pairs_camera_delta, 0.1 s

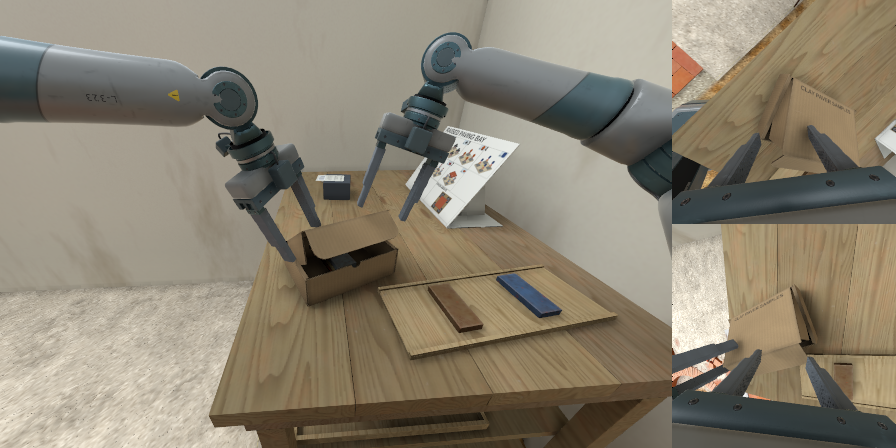R 97 -35 492, -32 86 40, 95 31 9, 81. L -68 27 473, 31 76 58, 45 -65 61, 86. Base. Head -8 28. Camera 389, 0 -88 -48

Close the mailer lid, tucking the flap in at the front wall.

R: position x=-17 y=+34 z=-37 rotation rx=+5.9 ry=-7.3 rz=-2.2 grip=-40 | L: position x=+0 y=+1 z=+0 rotation rx=-0.2 ry=+0.1 rz=+0.2 grip=-1 | base forward=+0 left=+0 turn_left=+0.0
